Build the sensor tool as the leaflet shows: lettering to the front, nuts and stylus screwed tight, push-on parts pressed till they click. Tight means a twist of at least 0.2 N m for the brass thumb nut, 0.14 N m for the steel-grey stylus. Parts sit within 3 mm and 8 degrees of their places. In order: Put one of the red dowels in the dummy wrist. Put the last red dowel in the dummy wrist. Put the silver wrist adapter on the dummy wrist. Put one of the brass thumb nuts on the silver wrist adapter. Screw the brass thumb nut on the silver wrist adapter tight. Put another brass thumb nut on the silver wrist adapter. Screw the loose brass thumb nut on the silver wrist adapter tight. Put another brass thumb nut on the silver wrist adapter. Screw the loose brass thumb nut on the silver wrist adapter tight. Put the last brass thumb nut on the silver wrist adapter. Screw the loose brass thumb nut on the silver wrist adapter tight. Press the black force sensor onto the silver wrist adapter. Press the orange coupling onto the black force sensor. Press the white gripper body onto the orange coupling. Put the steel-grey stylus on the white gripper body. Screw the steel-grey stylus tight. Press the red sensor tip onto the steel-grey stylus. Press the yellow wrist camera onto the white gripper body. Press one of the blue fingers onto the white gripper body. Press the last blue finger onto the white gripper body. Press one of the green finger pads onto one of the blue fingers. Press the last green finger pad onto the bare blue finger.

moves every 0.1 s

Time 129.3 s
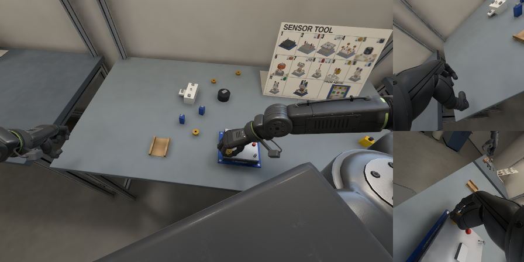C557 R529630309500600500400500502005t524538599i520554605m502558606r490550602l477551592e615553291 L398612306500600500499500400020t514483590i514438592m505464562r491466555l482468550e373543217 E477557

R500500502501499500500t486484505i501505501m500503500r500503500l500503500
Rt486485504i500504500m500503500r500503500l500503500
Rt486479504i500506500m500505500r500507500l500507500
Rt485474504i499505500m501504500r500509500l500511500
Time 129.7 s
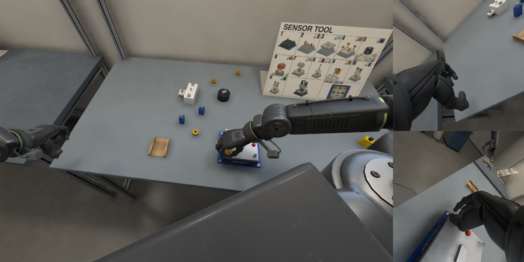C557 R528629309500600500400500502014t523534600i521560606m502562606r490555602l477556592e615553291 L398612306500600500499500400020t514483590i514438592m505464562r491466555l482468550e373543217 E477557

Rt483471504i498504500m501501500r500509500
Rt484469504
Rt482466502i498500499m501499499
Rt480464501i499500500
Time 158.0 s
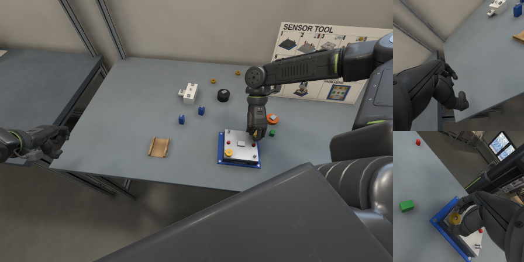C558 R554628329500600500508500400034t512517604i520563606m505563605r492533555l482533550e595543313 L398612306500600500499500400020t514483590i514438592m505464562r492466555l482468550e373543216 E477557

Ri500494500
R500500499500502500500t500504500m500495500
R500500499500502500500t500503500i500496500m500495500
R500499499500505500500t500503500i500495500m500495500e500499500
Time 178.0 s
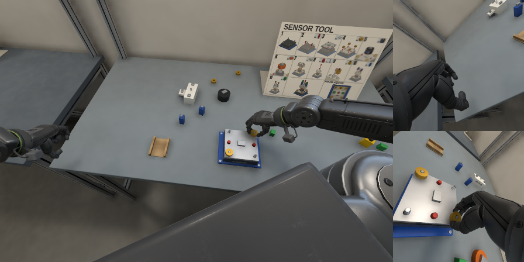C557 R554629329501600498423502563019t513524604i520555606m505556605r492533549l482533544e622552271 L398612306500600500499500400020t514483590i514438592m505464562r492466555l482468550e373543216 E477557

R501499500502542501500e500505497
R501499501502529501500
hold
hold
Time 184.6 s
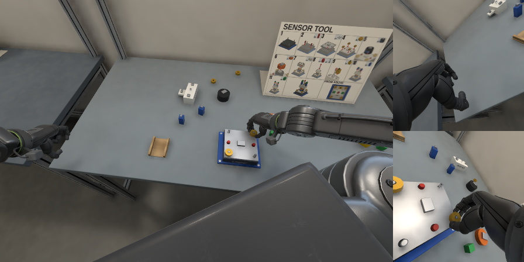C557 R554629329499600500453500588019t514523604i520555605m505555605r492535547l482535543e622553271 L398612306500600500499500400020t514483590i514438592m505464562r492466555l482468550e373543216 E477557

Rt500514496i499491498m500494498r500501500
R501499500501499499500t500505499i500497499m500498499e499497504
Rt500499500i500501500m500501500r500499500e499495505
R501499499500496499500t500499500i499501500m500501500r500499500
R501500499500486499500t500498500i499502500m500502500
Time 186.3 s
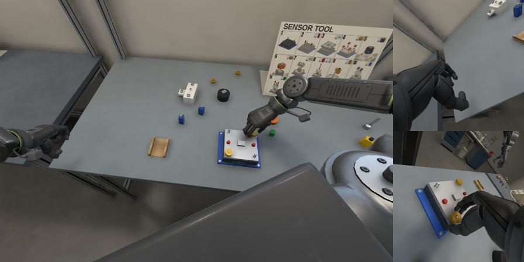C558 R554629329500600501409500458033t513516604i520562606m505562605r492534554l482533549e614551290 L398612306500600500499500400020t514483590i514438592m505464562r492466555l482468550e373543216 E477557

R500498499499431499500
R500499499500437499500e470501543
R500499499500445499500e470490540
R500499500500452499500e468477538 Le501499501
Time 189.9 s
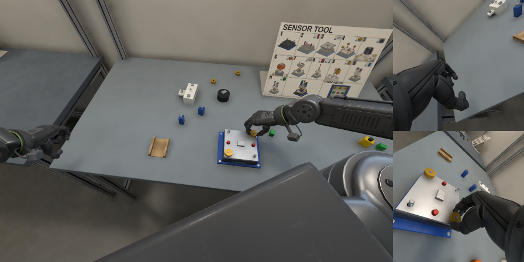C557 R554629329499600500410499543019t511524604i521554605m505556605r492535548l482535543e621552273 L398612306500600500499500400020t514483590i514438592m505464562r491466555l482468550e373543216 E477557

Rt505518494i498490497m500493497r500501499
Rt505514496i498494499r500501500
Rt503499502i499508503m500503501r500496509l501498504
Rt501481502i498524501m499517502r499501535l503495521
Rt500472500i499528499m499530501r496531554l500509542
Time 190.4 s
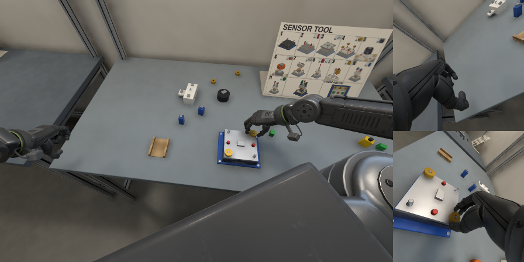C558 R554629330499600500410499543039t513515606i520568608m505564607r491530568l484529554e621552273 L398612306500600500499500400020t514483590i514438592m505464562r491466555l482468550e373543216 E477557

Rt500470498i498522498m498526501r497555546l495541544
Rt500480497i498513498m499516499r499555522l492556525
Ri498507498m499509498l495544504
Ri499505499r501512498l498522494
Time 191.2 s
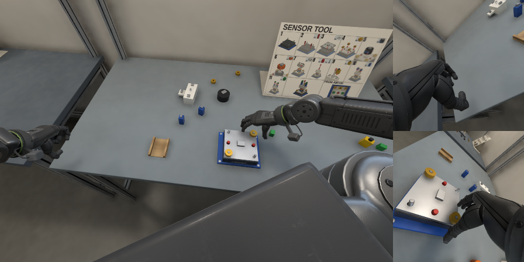C558 R554629329500600500409500542068t513498604i517577606m503580605r490580602l477576591e621552273 L398612306500600500499500400020t514483590i514438592m505464562r492466555l482468550e373543216 E477557

R500500498499466499500t500507500i500489500m500488500r500489500l500493500
R500499499500448500500t500504499i500490500m500488500r500489500
R500499500500437501500t500503498i500490500m500488500r500489500l500496500
R499498500500437501500t500509500i500496500m500495500r500495500l500496500
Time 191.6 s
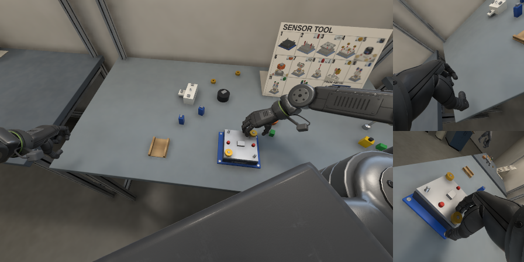C558 R554630329501600500401501490048t513505604i517565606m503566605r490567602l477568592e618552281 L398612306500600500499500400020t514483590i514438592m505464562r491466555l482468550e373543216 E477557

R499498500499445501500t500511500i500497500m500495500r500495500
R499498500499462501500t500504500i500497500m500499500
Rt500508499i500493499m500495499
Rt500502500i500499500m500499500
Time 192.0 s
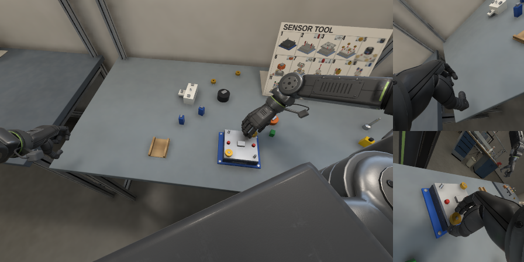C558 R554629329500600499413500451034t513514604i517560605m503562605r490564602l477565592e614551292 L398612306500600500499500400020t514483590i514438592m505464562r491466555l482468550e373543216 E477557

Rt500505500i500499500m500498500
Rt500501500i500503500m500501500
Rm500501500
R500499499
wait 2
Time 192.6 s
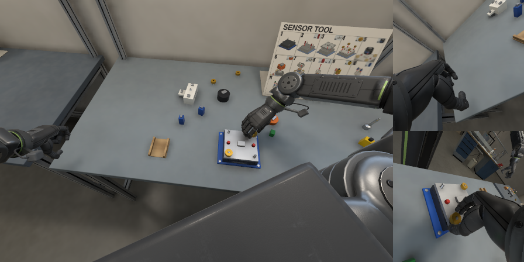C558 R554629329500600499413500450034t513516604i517562605m503563605r490564602l477565592e613551293 L398612306500600500499500400020t514483590i514438592m505464562r492466555l482468550e373543216 E477557

hold
R500499499
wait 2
Rt500505500i500496500m500495500r500494500l500494500
hold
Ri500496500r500494500
R500500499501499500500t500504500i500496500m500495500r500494500l500495500
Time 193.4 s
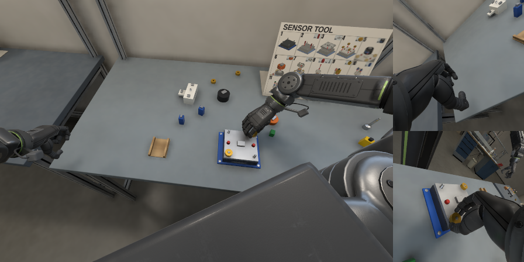C558 R554629329500600499413500450026t513520604i517559605m503558605r490558602l477560592e613551293 L398612306500600500499500400020t514483590i514438592m505464562r492466555l482468550e373543216 E477557

Ri500496500m500495500r500494500l500495500
R500500499500502500500t499499500i500496500r500494500l500495500
R500499499500512500500t500505499i500498500m500499500r500497500l500496500
R500500499500523500500t501520494i500491497m500496498
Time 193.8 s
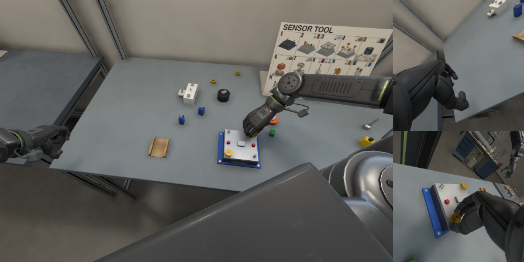C558 R554629329500600499412500452023t513520605i517556605m503556606r490551603l476554592e614551292 L398612306500600500499500400020t514483590i514438592m505464562r491466555l482468550e373543216 E477557

R502500500501531500500t503533487i500485495m500492497
R503499500500535500500t504535484i499483494m501490496
R503499500500537500500i499482493m501488495e512504470
R502499501500538500500t507532484i498480492m501486494r500498500l500498500
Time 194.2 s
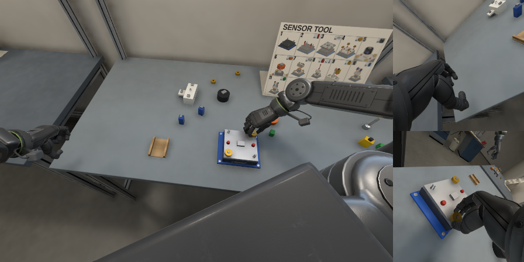C557 R554629329501600499401501485018t509526603i519556605m504558606r490551603l476553592e617552284 L398612306500600500499500400020t514483590i514438592m505464562r491466555l482468550e373543216 E477557

R501499501501538500500t509531485m500484494
R502499502501536500500
R502499502501526501500
R502499502501516501500
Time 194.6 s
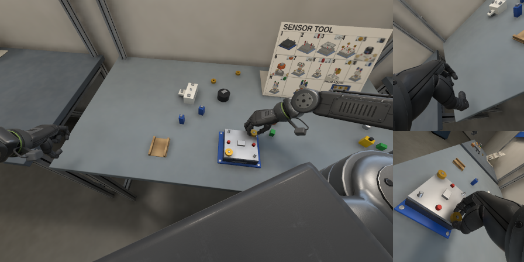C557 R555629329501600499403501523018t509526603i519556605m502558606r490550603l476551592e620552277 L398612306500600500499500400020t514483590i514438592m505464562r492466555l482468550e373543216 E477557

Rt511531485
hold
Rt513531485
hold
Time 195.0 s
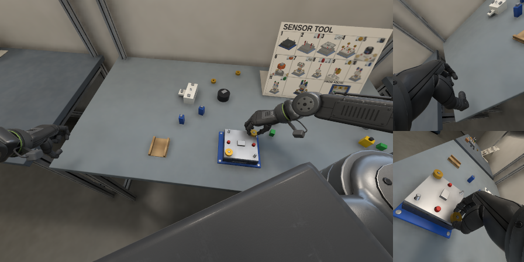C557 R554629329500600499404500528018t508526603i519556605m502557606r490549603l476551592e621552276 L398612306500600500499500400020t514483590i514438592m505464562r492466555l482468550e373543216 E477557

R503499502501502499500
R503499502501507499500
R503500502501514499500
R503500502501520500500
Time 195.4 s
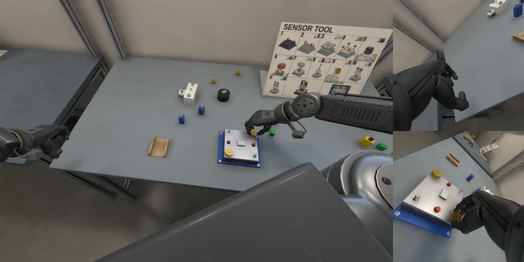C557 R555629329500600499406501533018t510526604i519556605m502557606r490549603l476551592e621551275 L398612306500600500499500400020t514483590i514438592m505464562r492466555l482468550e373543216 E477557

R503500502500522500500t512531484i498479492
R503499502500517500500
hold
Rt513531484i495478491
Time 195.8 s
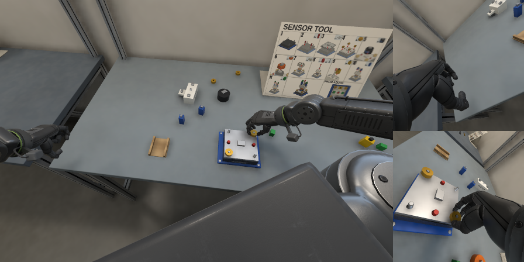C557 R555629329500600499413501549017t510527603i522555605m502556606r490549603l476551592e621551273 L398612306500600500499500400020t514483590i514438592m505464562r492466555l482468550e373543216 E477557

Ri494477490
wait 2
Rt511524490i495480492m502489495
Rt504509498i498494499m501496499
R500500500t500499500i500501500m500501500r500501500l500501500
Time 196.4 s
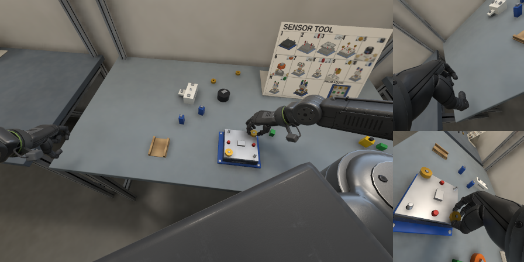C557 R554629329500600499414500551018t511526604i522556605m502557606r490549603l476551592e621551273 L398612306500600500499500400020t514483590i514438592m505464562r491466555l482468550e373543216 E477557

R498500500t500499500i500501500r500502500l500502500
R497500499t501499500i500502500m499502500r500503500l500503500
R498500499500499500500t501499500i500502500m500502500r500503500l500503500
Rt502494500i500505500m500506500r500507500l500507500
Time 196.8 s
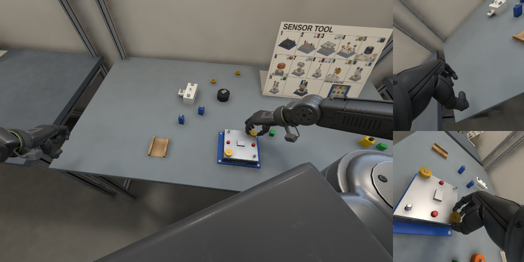C558 R554629329500600499414501551022t509523604i523558606m502558606r490552603l476553592e621551273 L398612306500600500499500400020t514483590i514438592m505464562r492466555l482468550e373543216 E477557

R499499499t503492500i497505500r500511500l500510500
Rt503492500i497503500m501503500r500509500
Rt502497500i496501499m501500499
hold
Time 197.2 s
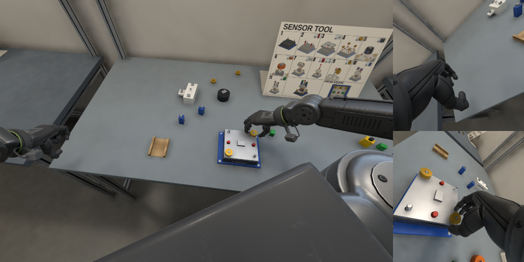C558 R554629329500600499414500550035t512515604i520562606m503563606r490562603l476563592e621551273 L398612306500600500499500400020t514483590i514438592m505464562r492466555l482468550e373543216 E477557

Ri498500500l501501500
R500500499500499500500
R500500499500490500500
R501500498500479500500
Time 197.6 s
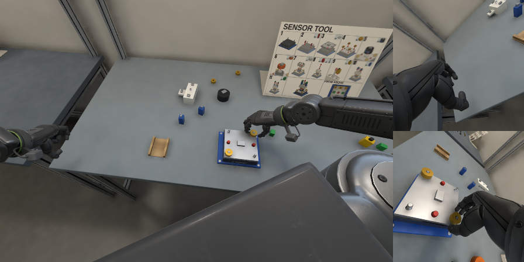C557 R554629329500600499411501546034t513516604i518563606m503562605r490562603l477564592e621551274 L398612306500600500499500400020t514483590i514438592m505464562r492466555l482468550e373543216 E477557

R501499499500467500500
R500499499500460500500
R500498500500460501500
R499498499500465501500
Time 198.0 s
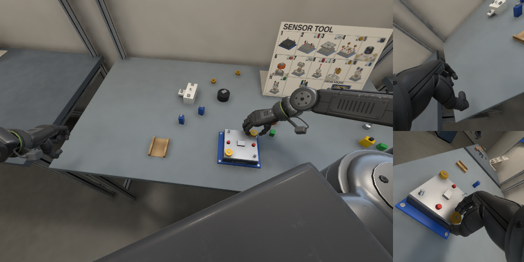C558 R554629329501600499400501508034t513516604i518562606m503562605r490562603l477564592e619551279 L398612306500600500499500400020t514483590i514438592m505464562r492466555l482468550e373543216 E477557

R499499499500477501500
R500499499
hold
hold
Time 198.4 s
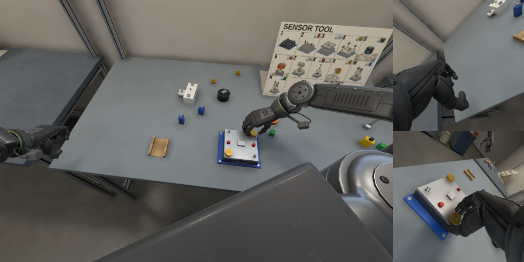C558 R554629329500600499400500493034t513516604i518562606m503562605r490562603l477564592e618551283 L398612306500600500499500400020t514483590i514438592m505464562r491466555l482468550e373543216 E477557

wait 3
Rt500502501i500497500m500498501r500496500l500497500
Rt500504501i500494500m500496501r500494500l500495500
Rt500505500m500495500l500495500
R500499499500499500500t500506500i500494500m500494500r500494500l500495500
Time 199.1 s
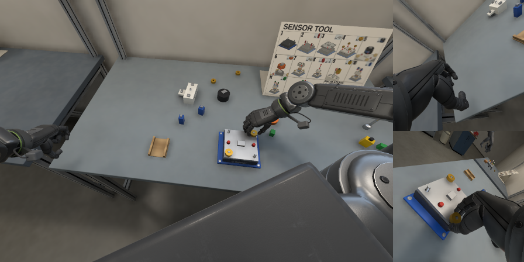C558 R554629329500600499400500493026t513520605i518558606m503558606r490557603l477560592e618551283 L398612306500600500499500400020t514483590i514438592m505464562r492466555l482468550e373543216 E477557

Rt500506500i500494500m500494500r500494500l500495500
R500499499501501500500i500499500m500494500r500494500l500495500
R502500499501510500500t500507498i500495499m501498499l500494500
R504500500501520500500t501521493i499488496m501495497e505501484
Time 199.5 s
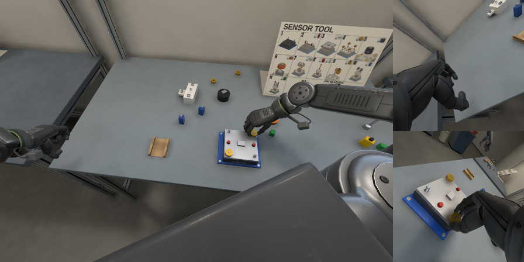C558 R554629329500600500400500495022t513522605i518556606m503556606r490551603l477554592e618551282 L398612306500600500499500400020t514483590i514438592m505464562r491466555l482468550e373543216 E477557

R504500500500527500500t503532485i499481493m501491495e507502480
R503500500500530500500t504533484i499479492m500488495
R502499500500532500500i499476490m500485494r500498500l500499500
R502499501500531500500
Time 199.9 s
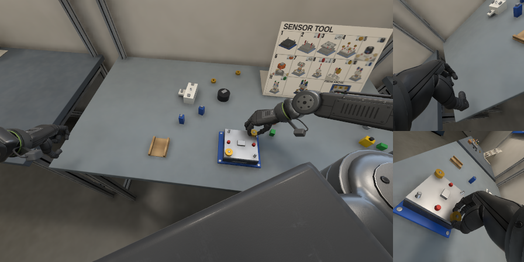C557 R555629329501600500403501525017t511527603i522556606m503558606r490550603l477551592e620551276 L398611306500600500499500400020t514483590i514438592m505464562r492466555l482468550e373543216 E477557

R501499500500523500500t507530486l500499500
R501499500t508530485i490484493m501484493
hold
R501499501501502500500t511529485i490483492m502483493
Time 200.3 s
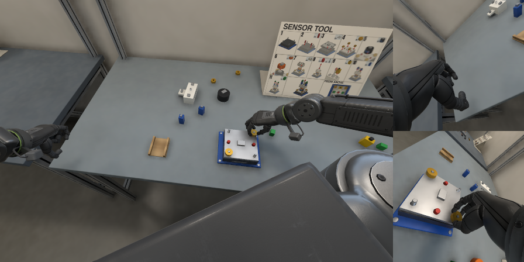C557 R554629329500600499410501543015t508528603i524552605m502559606r490549603l477551592e621550274 L398611306500600500499500400020t514483590i514438592m505464562r491466555l482468550e373543216 E477557

hold
Rt514529485m502481493
hold
R503499505500503500500t515530485m502480492
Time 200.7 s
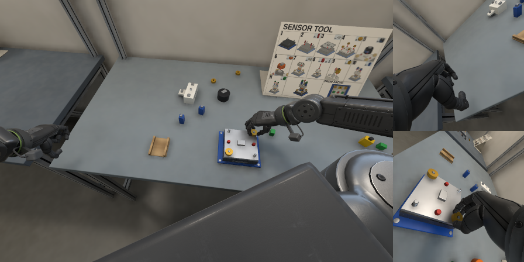C557 R554629329500600499409501542015t512528603i520552605m502559606r490549603l477550592e621550274 L398611306500600500499500400020t514483590i514438592m505464562r491466555l482468550e373543217 E477557

R503500505500513500500
R504500505501522500500t501529484i497481492m502483494r500498500l500497500
R507500505501521500500t494512494i498482493r500498500
Rt495508495
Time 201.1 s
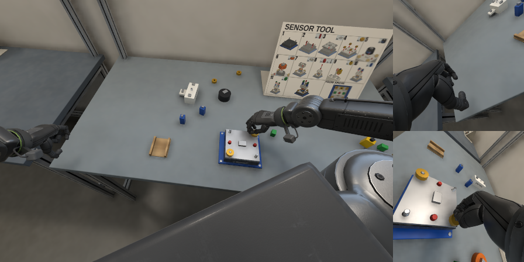C558 R555628329500600500418500558000t520549595i519552605m503553605r490547603l477548592e623550272 L398612306500600500499500400020t514483590i514438592m505464562r492466555l482468550e374543216 E477557

Rt497508495i499479491m500488495r500498500l500498500
Rt498508496i496478491m501488496r500498500l500498500
Rt499506497
Rt500506497i501476491
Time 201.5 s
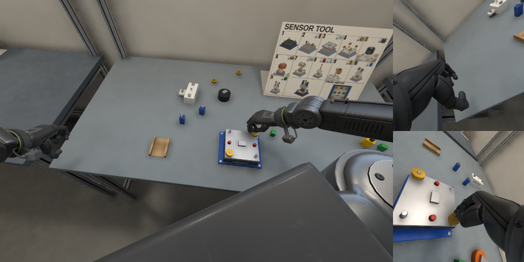C558 R555628329500600500420500560000t516551595i517554606m504552606r490545603l477546592e623550271 L398612305500600500499500400020t514483590i514438592m505464562r492466555l482468550e374543215 E477557

R506501497t500508496i500475490m500487495r500498500l500498500
Rt500507496i499477491m500488495
R505501497499501499500t498498501i498482494m500493497r500503500l499503501
R506501497500502499500t497480508i501496498m500503499r499513500l498511501
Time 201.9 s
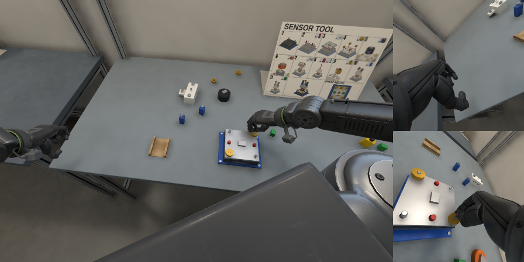C558 R554628329500600500420500560000t515551595i514555606m503551606r490544603l476545592e622550271 L398612305500600500499500400020t514483590i514438592m505464562r492466555l482468550e374543215 E477557

Rt498469509i503506499m500510499r500517500l499517500
Rt498465509i501508499m500511500r500512500l501514500
Rt497461507i500507498m500510499r501509499l501509499
R503504498t497459506i500504499m500504500l501505499
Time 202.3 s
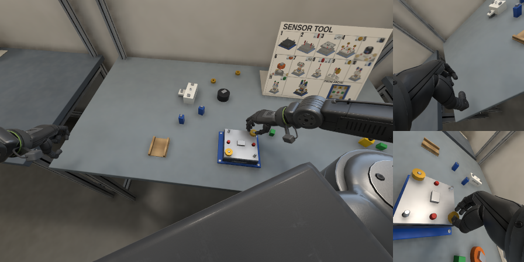C557 R555627330500600501421499562019t514531601i518563605m503563605r490560602l476562592e622550271 L398612306500600500499500400020t514483590i514438592m505464562r492466555l482468550e373543216 E477557

R500505499499499500500t497466503i500501500m500501500r500503500
R497504500499498500500t499483501m500499500l501502500
R496500499t500506500i500499500
R496499498500498500500t500513501i500499500m500499500
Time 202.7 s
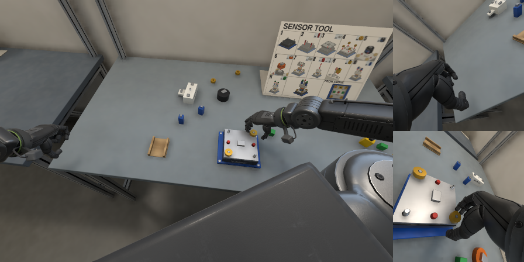C558 R554629329500600499420501560043t512508604i518563605m503563605r490563602l477565592e621550272 L398611306500600500499500400020t514483590i514438592m505464562r491466555l482468550e373543216 E477557

hold
Rt500506500
hold
hold
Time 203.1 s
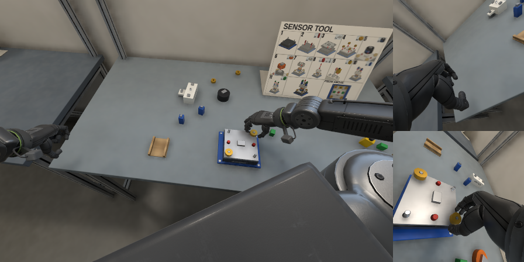C558 R553629329500600500420500560034t512516605i518562605m503562605r490563602l477565592e621550272 L398611306500600500499500400020t514483590i514438592m505464562r492466555l482468550e373543216 E477557

R501500499500488500500
R501500499500475499500e497501509
R501500499500459499500
R501499500500450500500
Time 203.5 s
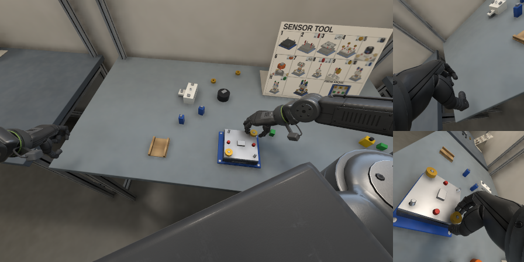C557 R554629329502600499409502542034t512516604i518562605m503562605r489563602l477565592e621550275 L398612306500600500499500400020t514483590i514438592m505464562r492466555l482468550e373543216 E477557

R500498500500448502500
R499497500500453502500
R499497500500468502500
R499498499500482501500
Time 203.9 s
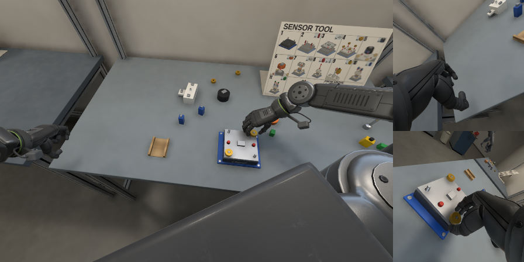C558 R554629329500600500400500490034t512516604i518562605m503562605r489562602l477565592e618551282 L398612306500600500499500400020t514483590i514438592m505464562r492466555l482468550e373543216 E477557

hold
hold
hold
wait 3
Rt500505500i500495500m500495500r500494500l500496500
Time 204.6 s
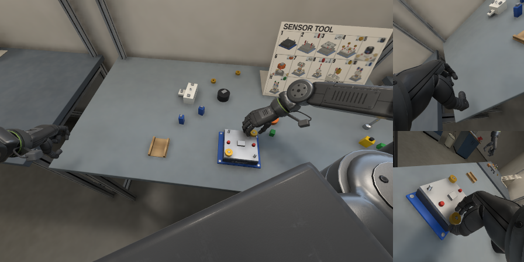C558 R554629329500600500401500487034t512516604i518562605m503562605r489562602l477565592e617551284 L398612306500600500499500400020t514483590i514438592m505464562r491466555l482468550e373543216 E477557

hold
Ri500495500m500495500l500496500
Rt500504500i500495500m500495500r500494500l500495500
Rt500504500i500495500m500495500r500494500l500495500
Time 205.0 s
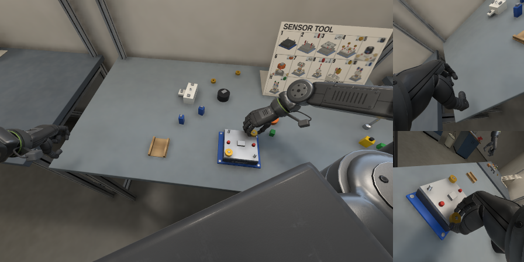C558 R554629329500600500401500487024t513521605i518557605m503557605r489556602l477560592e617551284 L398612306500600500499500400020t514483590i514438592m505464562r491466555l482468550e373543216 E477557

R500500499500502500500t500499500i499500500m500495500r500494500l500495500
R502500499500510500500t501512497i499494498m500497499r500497500l500495500
R504500500500519500500t503526490i499487495m501494497
R504500500500527500500t504536483i500481493m501491495
